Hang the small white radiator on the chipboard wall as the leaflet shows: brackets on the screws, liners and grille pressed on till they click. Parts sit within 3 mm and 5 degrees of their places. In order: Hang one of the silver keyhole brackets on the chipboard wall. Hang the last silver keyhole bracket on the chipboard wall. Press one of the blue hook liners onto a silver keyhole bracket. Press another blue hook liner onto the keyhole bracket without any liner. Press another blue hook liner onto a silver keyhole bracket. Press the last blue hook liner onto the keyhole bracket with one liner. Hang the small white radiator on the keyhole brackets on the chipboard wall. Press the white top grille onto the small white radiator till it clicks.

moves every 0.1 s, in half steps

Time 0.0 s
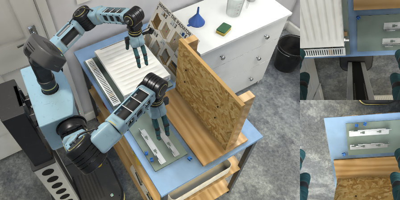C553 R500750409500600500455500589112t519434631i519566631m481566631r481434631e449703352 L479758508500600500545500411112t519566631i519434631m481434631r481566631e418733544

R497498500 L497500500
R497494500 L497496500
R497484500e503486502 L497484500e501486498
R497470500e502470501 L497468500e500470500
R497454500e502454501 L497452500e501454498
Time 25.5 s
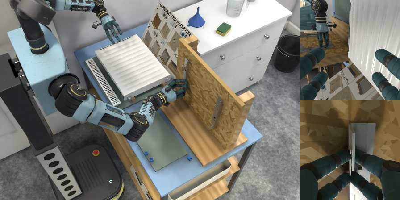C553 R538809504580499559441501580000t518495630i519506630m481506630r481494630e479763412 L446798583552544426475590536064t519540631i519460631m481460631r481540631e362740582

R501520499
R501522499
R501516499
hold
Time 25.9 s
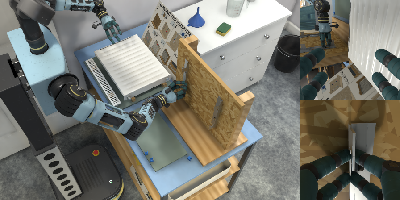C553 R538813504580499559441501580000t518495630i519506630m481506630r481494630e477765414 L446798583552544426475590536064t519540631i519460631m481460631r481540631e362740582

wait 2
R500500497t500511494i500480488m500480488r500518490
R500498497t501500500i500499500m500499500r500499500
Rt500498500i500502500m500502500r500498500
R494498495t500496500i500504500m500504500r500496500
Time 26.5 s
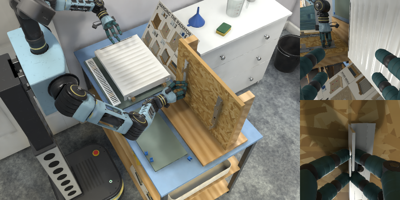C553 R538813504580499559441501580000t519493630i519508631m481508631r481492630e477765414 L446798583551544426475590536064t519540631i519460631m481460631r481540631e362740582

R469498478t500493500i500507500m500507500r500493500
R438498455500502503500t500497501i500502500m500503500r500497501
R417504425494506519500t500491501i500508500m500509500r500491501e502486413
R411512404488510535500i500507500e503474398
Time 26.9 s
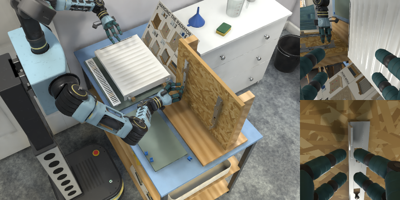C553 R530813499581503558442500581010t519487631i519513631m481513631r481487631e477765406 L446798583551544426475590536064t519540631i519460631m481460631r481540631e362740582

R416524387480514555500t500492500i500508500m500508500r500492500e503460392
R420532380477518565500e497452395
R422536377473520572500e496444402
R424538375471520574500e492440413
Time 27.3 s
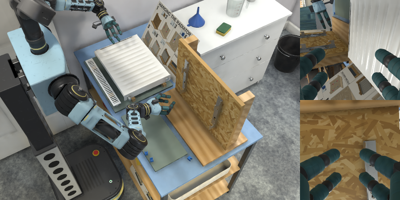C553 R517818479579538548451492587025t519479631i519520631m481521631r481480631e477757388 L446798583551544426475590536064t519540631i519460631m481460631r481540631e362740582

R424538375470520575500e493436421
R422538374470520575500
R422540374470520575500
R424540375470520578500
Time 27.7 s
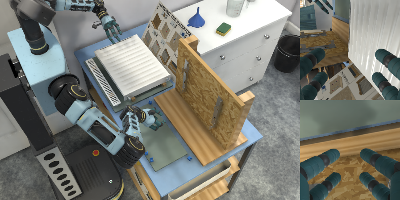C553 R504826458559575530466490593025t519479631i519521631m481521631r481479631e475746375 L446798583551544426475590536064t519540631i519460631m481460631r481540631e362740582

R425540374470520578500
R425540374470520578500
R425540374470520578500
R430540381471520574500
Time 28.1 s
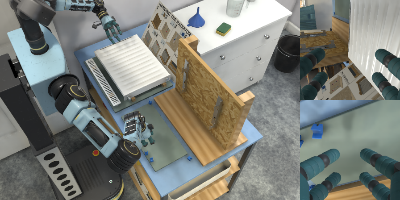C553 R490834436523597510481494598025t519479631i519521631m481521631r481479631e472738367 L446798583551544426475590536064t519540631i519460631m481460631r481540631e362740582

R450526418480514552500
R472514456490508529500
hold
hold
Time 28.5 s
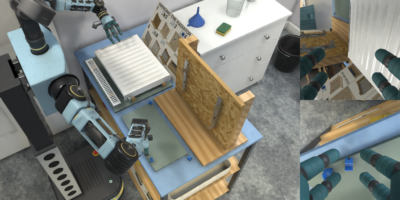C553 R484837425501600501488499599025t519479631i519521631m481521631r481479631e470736365 L446798583551544426475590536064t519540631i519460631m481460631r481540631e362740582

hold
R499512499497502500500
R500526497
R500538497497504500500
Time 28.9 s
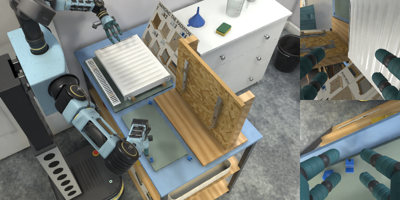C553 R484839425500600500489500599025t519479631i519521631m481521631r481479631e471737366 L446798583551544426475590536064t519540631i519460631m481460631r481540631e362740582

R500540497
R499534499
R497526497t500504500i500495500m500495500r500505500
R499516499
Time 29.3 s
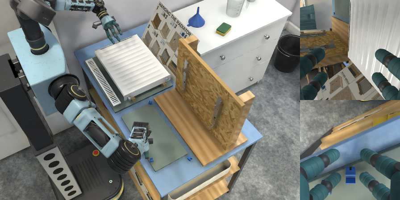C553 R484845425500600499490501600024t519480631i519520631m481521631r481480631e472740368 L446798583551544426475590536064t519540631i519460631m481460631r481540631e362740582

R499508499500500500500t500504500
Rt500504500i500495500m500495500r500505500
Rt500504500i500495500m500495500r500505500
R499500499t500504500
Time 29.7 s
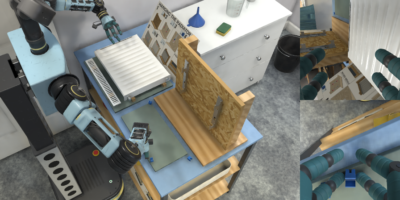C553 R484846425500600499490501599013t519485631i519514631m481515631r481486631e472741369 L446798583551544426475590536064t519540631i519460631m481460631r481540631e362740582

Rt500504500i500495500m500495500r500505500
Rt500504500i500495500m500501500r500499500
Rt500504500i500495500
Rt500504500i500495500m500501499r500499499
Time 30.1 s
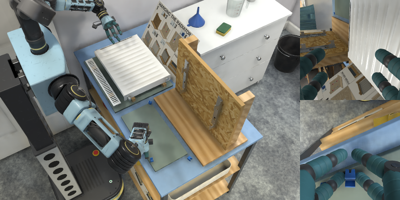C553 R484846425500600499490501599003t519490631i519509631m481515631r481486632e472741369 L446798583551544426475590536064t519540631i519460631m481460631r481540631e362740582

Rt500504500i500495500
R497500500t500504500
Rt500502499i500497498m500496499r500504499
Rt500510495i500484491m500483493r500517493
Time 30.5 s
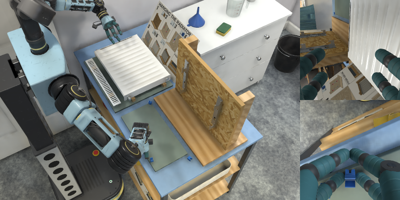C553 R484846425500600499490501600000t519493631i519506632m481515631r481485631e472741369 L446798583551544426475590536064t519540631i519460631m481460631r481540631e362740582

R499500499t500503500i500498499m500496500r500504500
Rt500508496i500486493m500488495r500512495
Rt500517490i500473483m500475486r500525486
R499496499t500523485i500466475m500467478r500534478
R499472499t500519489i500471480m500472483r500528483
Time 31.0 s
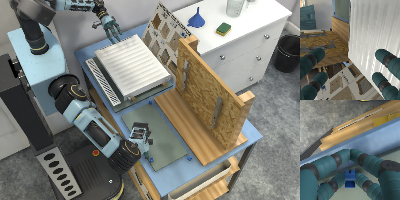C553 R484846425500600499490501599000t519495630i519505631m481512630r481488630e472741369 L446798583551544426475590536064t519540631i519460631m481460631r481540631e362740582

R504446504t500515492i500474484m500476487r500524487
R527436527501492493500t500513493i500477486m500479489r500521489
R556444558502482486500t500512494i500479488m500481491r500519490e523494523
R580458588502474480500t500511495i500480489m500483492r500518492
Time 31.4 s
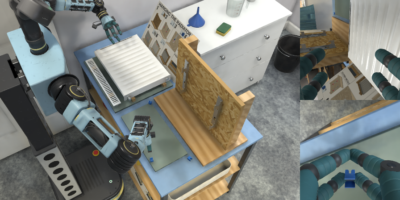C553 R489837431504600500484501599000t519495630i519505631m481512630r481488630e473738368 L446798582552544426475590536064t519540631i519460631m481460631r481540631e362740582

R595466607503470476500i500481490m500484493r500517492
R599468618504470474500t500510495i500482490m500485493r500516492
R593464624506472476500i500483491r500516493
R588456627506474476500t500510495m500485493r500515493
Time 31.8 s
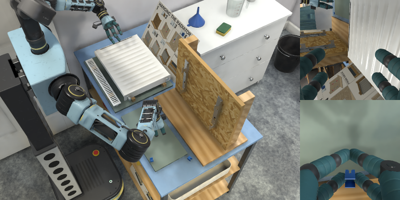C553 R506831451517598504468502595000t519494630i519505631m481512630r481488630e480742380 L446798583551544426475590536064t519540631i519460631m481460631r481540631e362740582

R581448629507478477500e540510590
R572442632506480478500m500486493
R565438634506482481500m500486494
R554434634506482487500t500509496i500484492r500514494
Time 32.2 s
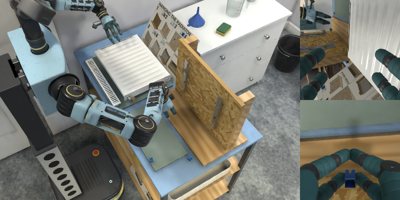C553 R519822474527596509457503590000t519494630i519505631m481512630r481488630e487744396 L446798583551544426475590536064t519540631i519460631m481460631r481540631e362740582

R547432636508484491500
R540436630507486495500
R538450620506490500500
R540480590m500486494
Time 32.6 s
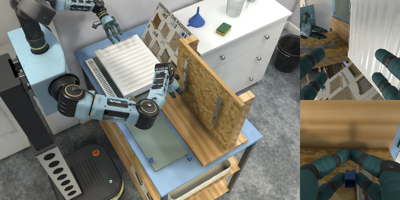C553 R526812496528595514450502587000t519494630i519505631m481513630r481488630e490743413 L446798583552544426475590536064t519540631i519460631m481460631r481540631e362740582

R544506558
R533516527
R517510508
hold
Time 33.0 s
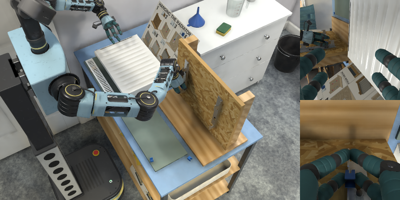C553 R532814501528595515450501586000t519494630i519505631m481513630r481488630e489744423 L446798583551544426475590536064t519540631i519460631m481460631r481540631e362740582

hold
hold
hold
R501508496501498501500
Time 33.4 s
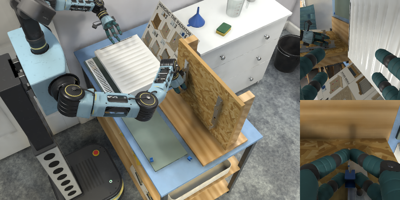C553 R532814501528595515450501587000t519494630i519505631m481513630r481488630e489744423 L446798583552544426475590536064t519540631i519460631m481460631r481540631e362740582

R503514494500498503500
R501520493499498504500
R498522496496500507500
R498524496496500507500
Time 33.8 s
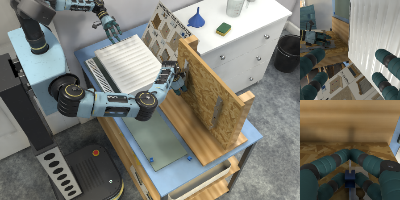C553 R532817501525596514449500586000t519494630i519505631m481513630r481488630e488745424 L446798583551544426475590536064t519540631i519460631m481460631r481540631e362740582

R499524499496500507500
R500524497
R500522497
R500516497
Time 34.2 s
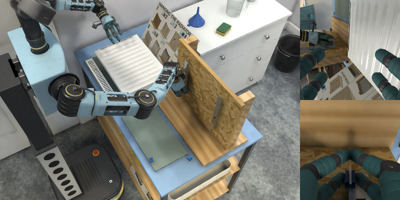C553 R532821501523597513449500586000t519494630i519505631m481512630r481488630e487746427 L446798583552544426475590536064t519540631i519460631m481460631r481540631e362740582

R498508496
R500498497
R501490496
R501490496
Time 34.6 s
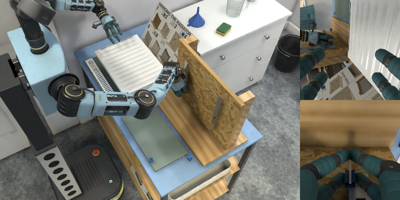C553 R532821501522597513449500586000t519494630i519505631m481512630r481488630e487746427 L446798583551544426475590536064t519540631i519460631m481460631r481540631e362740582

hold
R497494497
hold
hold
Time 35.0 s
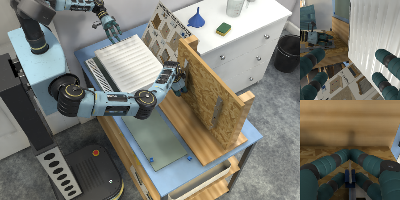C553 R532820501522597513449500586000t519494630i519505631m481513630r481488630e487746427 L446798583552544426475590536064t519540631i519460631m481460631r481540631e362740582

hold
hold
R500496497
hold
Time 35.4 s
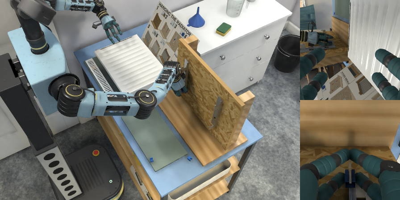C553 R532820501522597513449500586000t519494630i519505631m481513630r481488630e487746427 L446798583551544426475590536064t519540631i519460631m481460631r481540631e362740582

hold
hold
R498504496e500496506
R498508496
Rt500503497i500491495m500491496r500509496
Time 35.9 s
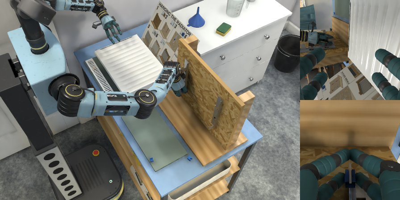C553 R532820501522597513449500586000t519494630i519505631m481513630r481488630e487746427 L446798583552544426475590536064t519540631i519460631m481460631r481540631e362740582

Rt500493500i500505499m500501499r500499499
Rt500486501i500515500m500508501r500492501
R497496495t500487501i500516501m500509501r500491501
R484482488m500508501r500492501
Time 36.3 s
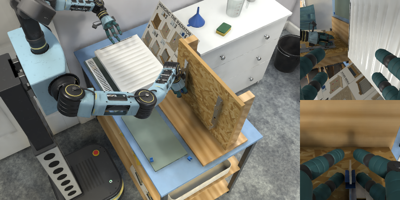C553 R532821501522597513449500586016t519483631i519515631m481518631r481482631e487746427 L446798583551544426475590536064t519540631i519460631m481460631r481540631e362740582

R466468478t500496500m500504500r500496500
R436464467500504503500m500501500r500499500
R412476464502512507500
R399508484502530518500
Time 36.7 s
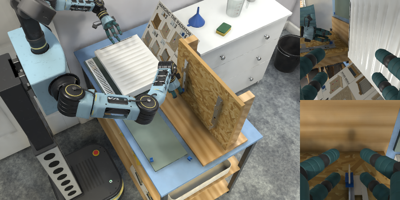C553 R523816497522597513451499587026t519479631i519521631m481522631r481479631e489744418 L446798583551544426475590536064t519540631i519460631m481460631r481540631e362740582

R397542510503550527500
R400564531502564534500
R404570535499572534500e475544555
R408566533496574531500e472540555
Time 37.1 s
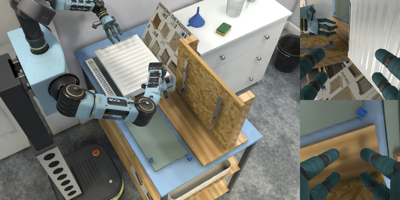C553 R506824500509599509483493598026t519479631i519521631m481521631r481479631e486750422 L446798583551544426475590536064t519540631i519460631m481460631r481540631e362740582

R414560527494576527500
R418554523493576523500
R429548519492572517500
R451534513495552512500
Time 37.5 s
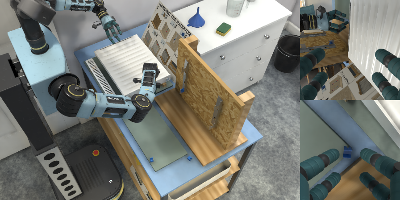C553 R492834505498600503528498596026t519479631i519521631m481521631r481479631e481757430 L446798583552544426475590536064t519540631i519460631m481460631r481540631e362740582

R475516504497528506500
hold
hold
hold
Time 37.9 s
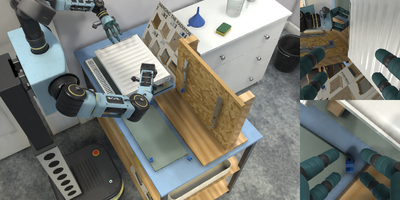C553 R489837506495600502540500592026t519479631i519521631m481521631r481479631e479759432 L446798583551544426475590536064t519540631i519460631m481460631r481540631e362740582

R500514497500498497500
R500530497498496496500
R497542497497494492500
R498542496497494492500
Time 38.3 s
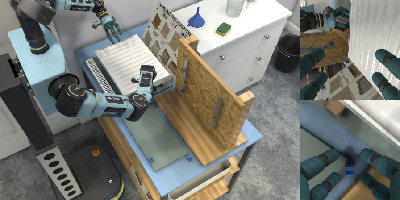C553 R489841506497600501538500593026t519479631i519521631m481521631r481479631e478760433 L446798583552544426475590536064t519540631i519460631m481460631r481540631e362740582

R497536497
R500528497
hold
R500506497
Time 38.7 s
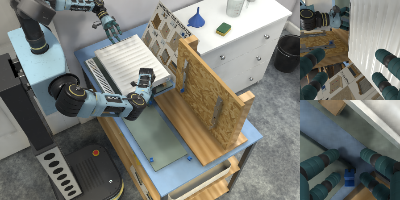C553 R489846506500600500536500593026t519479631i519521631m481521631r481479631e476762436 L446798583551544426475590536064t519540631i519460631m481460631r481540631e362740582

hold
hold
Rt500505500i500494500m500496500r500505500
hold
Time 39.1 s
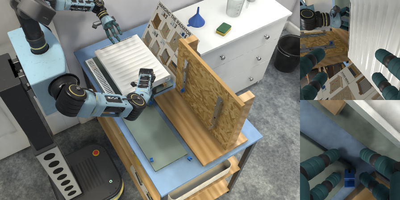C553 R489846506500600500536500593022t519481631i519519631m481520631r481481631e476762436 L446798583552544426475590536064t519540631i519460631m481460631r481540631e362740582

Rt500505500m500496500r500505500
Rt500505500i500494500m500496500r500505500
Rt500505500i500494500m500496500r500505500
Rt500505500i500494500m500496500r500505500
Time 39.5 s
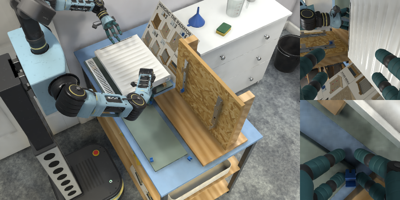C553 R489846506500600500536500593009t519487631i519512631m481515631r481486631e476762436 L446798583551544426475590536064t519540631i519460631m481460631r481540631e362740582

Rt500505500i500494500m500496500r500505500
Rt500505500i500494500m500501500r500501500
Rt500505500i500494500m500501500r500499500
Rt500505500
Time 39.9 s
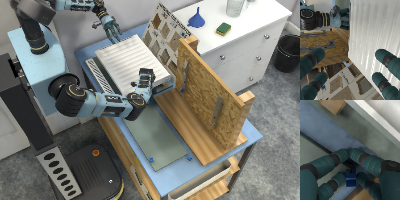C553 R489846506500600500536500593000t519492631i519507632m481516631r481487631e476762435 L446798583552544426475590536064t519540631i519460631m481460631r481540631e362740582

Rt500502499i500496498m500494498r500506498
Rt500504497i500491495m500489496r500512496
Rt500507495i500486492m500484494r500517493
Rt500508496
hold
Rm500485494
R500494497t500508496i500487493m500484493r500515493
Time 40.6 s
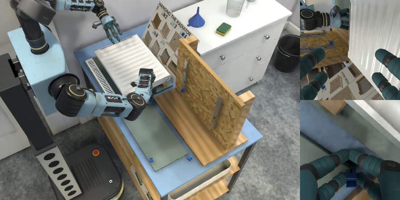C553 R489846506500600500536500593000t519493630i519505630m481514631r481489631e476762435 L446798583551544426475590536064t519540631i519460631m481460631r481540631e362740582

R500470497r500516492
R505446494500498500500i500486492m500483493
R531434480506488500500t500508496e535468464
R564438461510474501500
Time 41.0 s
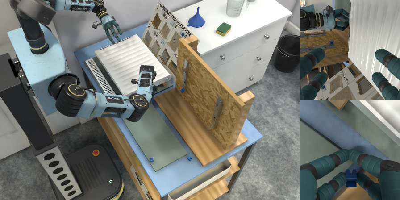C553 R492838504500600502533498594000t519493630i519504630m481514631r481489631e479759432 L446798583552544426475590536064t519540631i519460631m481460631r481540631e362740582

R600450439514462499500r500516493
R621460425515456498500
R627468412515456492500
R625468408513458488500
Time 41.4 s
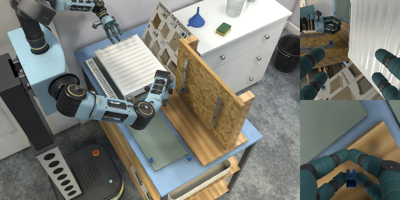C553 R512831492500599511509489599000t519493630i519504630m481514631r481489631e485754419 L446798583551544426475590536064t519540631i519460631m481460631r481540631e362740582

R619466400512460484500
R615462396509460481500
R609460391506462478500e510464426
R604456389502462477500
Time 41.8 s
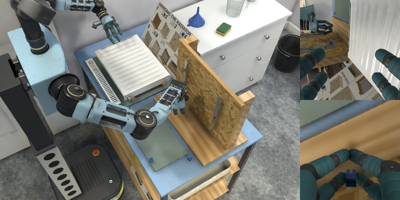C553 R531825475508598517484484597000t519493630i519504630m481514631r481489631e487749405 L446798583552544426475590536064t519540631i519460631m481460631r481540631e362740582

R598454384499464475500
R594450383497466473500
R588446380494466473500
R584444382491468474500
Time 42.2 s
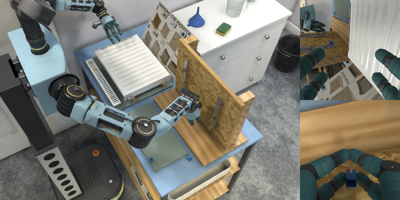C553 R548817455519597518462490592000t519493630i519504630m481514631r481489631e486743393 L446798583551544426475590536064t519540631i519460631m481460631r481540631e362740582

R581448398490470475500
R578460422492476479500
R570486464494484486500
R559510497
